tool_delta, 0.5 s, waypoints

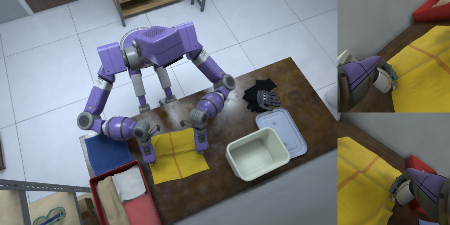R -89 1187 187, 1 100 -3, 25 -3 -97, 1, tips 16 42 121, 23 58 123, 6 58 123, -10 43 56. L 153 1187 242, 0 100 -3, -25 3 97, 2, tips 16 -41 121, 23 -58 123, 6 -58 123, -10 -43 56. Base. Camera 1200, 0 94 35, 100 0 0

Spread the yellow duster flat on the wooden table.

R500501503501500500499t500506499i500496500m500496500r500499501 L500500504499500500498t500494498i500505500m500503499r500499500 B500500500
